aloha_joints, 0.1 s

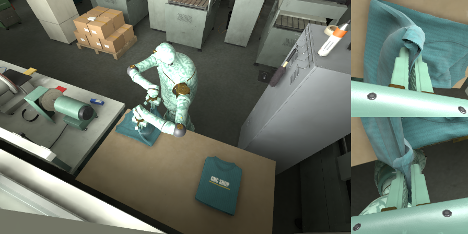R joints 103 -19 -85 93 135 -122 110, 287 149 233, 7 -7 -100, 70 -71 10, 7. L joints 95 67 -82 120 126 -109 -46, 430 288 214, 7 -7 -99, 71 -69 10, 5. Torso joints 315. Base. Camera 464 999 1283, -24 -53 -81, -92 38 2
[1.665, 1.164, -1.423, 2.097, 2.205, -1.906, -0.794, 0.05, 1.794, -0.333, -1.478, 1.621, 2.356, -2.138, 1.914, 0.06, 0.315, 0.000, 0.000, 0.000]

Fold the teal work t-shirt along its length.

[1.665, 1.166, -1.423, 2.099, 2.206, -1.907, -0.794, 0.04, 1.796, -0.336, -1.478, 1.620, 2.357, -2.138, 1.915, 0.07, 0.315, 0.015, -0.016, -0.002]
